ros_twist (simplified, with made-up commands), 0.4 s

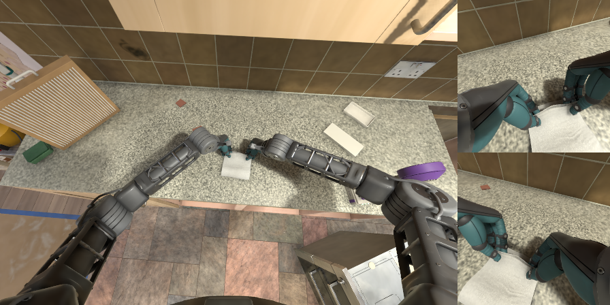R 491 -86 943, -30 39 -87, 94 -7 -35, 0, tips 15 36 126, 22 52 126, 5 51 128, -12 47 121. L 504 0 943, -35 -34 -87, -94 8 34, 0, tips 15 -38 125, 22 -53 126, 4 -51 127, -13 -47 122. Head 0 69. Camera 216 0 1697, 36 0 -93, 0 -100 0

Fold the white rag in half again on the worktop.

right_twist: {linear: {x: 0.000, y: 0.000, z: 0.000}, angular: {x: 0.00, y: 0.00, z: 0.00}}
right_gripper: {position: 0.063}
right_thumb: {thumb_x: -0.003, thumb_y: -0.117, thumb_z: 0.011}
right_index: {index_x: 0.000, index_y: 0.095, index_z: 0.007}
right_middle: {middle_x: 0.000, middle_y: 0.097, middle_z: 0.006}
right_ring: {ring_x: -0.002, ring_y: 0.088, ring_z: 0.001}
left_twist: {linear: {x: 0.000, y: 0.000, z: 0.000}, angular: {x: 0.00, y: 0.00, z: 0.00}}
left_gripper: {position: 0.066}
left_thumb: {thumb_x: -0.003, thumb_y: 0.116, thumb_z: 0.010}
left_index: {index_x: 0.000, index_y: -0.105, index_z: 0.005}
left_middle: {middle_x: -0.001, middle_y: -0.107, middle_z: 0.002}
left_ring: {ring_x: 0.001, ring_y: -0.089, ring_z: 0.000}
head: {pan: 0.00, tilt: 0.00}
